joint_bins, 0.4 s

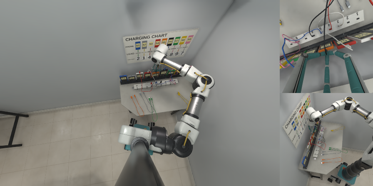R joints 96 22 -98 87 91 -82 5, 655 -37 179, 8 0 -100, 50 87 4, 0, tips 0 -4 199, 5 3 199, -2 5 199. Torso joints 431. Base. Camera 36 6 1080, 35 7 -93, 20 -98 0

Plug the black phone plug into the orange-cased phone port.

127 128 128 128 127 129 128 49 128 128 128 128 128 128 128 128 128 128 128 128 128
